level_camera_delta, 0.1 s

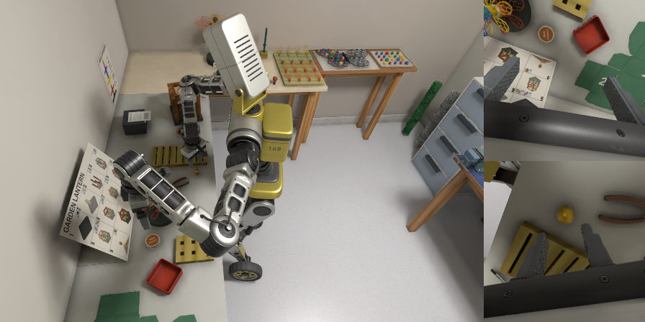R -163 1051 888, 0 100 1, -61 1 -80, 44. L -253 785 472, 0 100 0, 28 0 -96, 110. Base. Camera 1925, 4 76 65, 100 -5 0

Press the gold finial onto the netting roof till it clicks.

R502512492498498500500 L500500500 B500500500
